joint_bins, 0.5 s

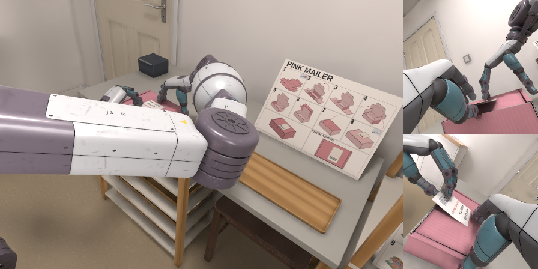R joints 100 37 -82 81 113 -54 -57, 786 -35 80, 1 17 -99, 5 98 17, 119, tips 22 -14 152, 30 129 154, 6 126 156. L joints 45 27 -57 122 -57 -76 85, 668 38 100, 81 4 -58, -56 -26 -79, 10, tips 22 -43 153, 30 -73 154, 6 -72 154. Torso joints 417. Base. Camera 135 -665 641, 64 47 -60, 64 -76 9

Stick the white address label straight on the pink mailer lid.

132 148 135 139 135 117 126 255 128 128 128 128 128 128 128 134 126 128 127 128 128 128 127 128 8 128 129 128 128 133 128 128 133 128 129 128 128 128
